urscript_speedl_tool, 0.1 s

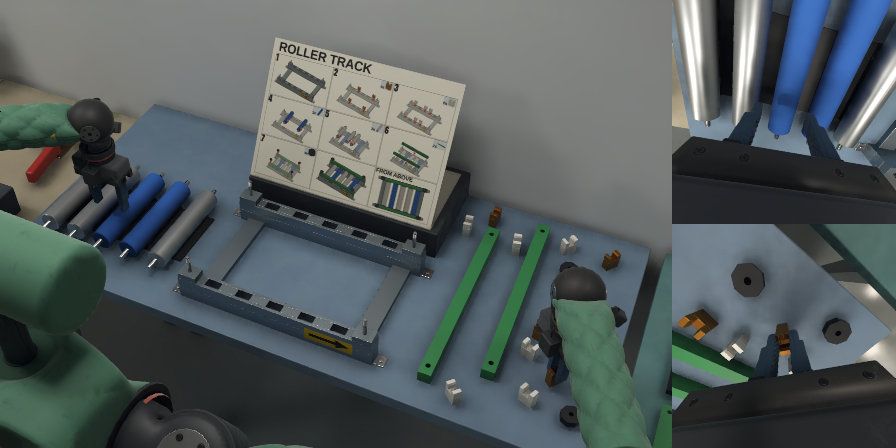R 383 1276 941, 1 100 0, 39 0 -92, 16. L -487 1234 1356, 0 100 0, 90 0 -43, 57. Base. Camera 1322, -1 69 72, 100 1 0

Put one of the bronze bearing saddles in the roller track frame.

speedl(in_tool([-0.178, -0.126, -0.072, 0.00, 0.01, 0.51]), a=5) # right
rq_move(255) # right
speedl(in_tool([0.000, 0.000, 0.000, 0.00, 0.00, 0.00]), a=5) # left
rq_move(123) # left
set_base([0.000, 0.000, 0.00])
